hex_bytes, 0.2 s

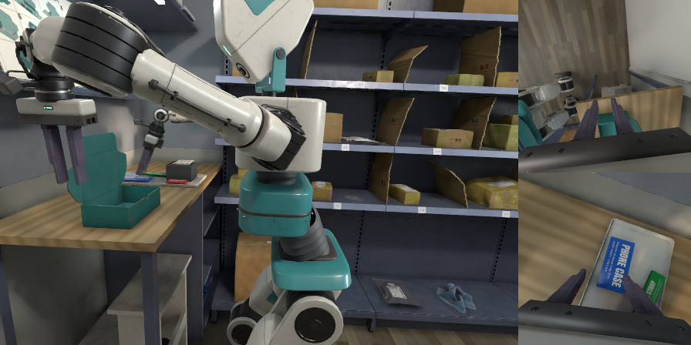R -509 278 1224, -35 93 -6, -18 0 98, 87. L -400 158 594, 1 99 12, -100 0 4, 30. Base. Camera 339, 1 21 98, 100 -4 0

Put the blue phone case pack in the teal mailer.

8EA9028AE7B57DA921515800800800800800800C44800800800
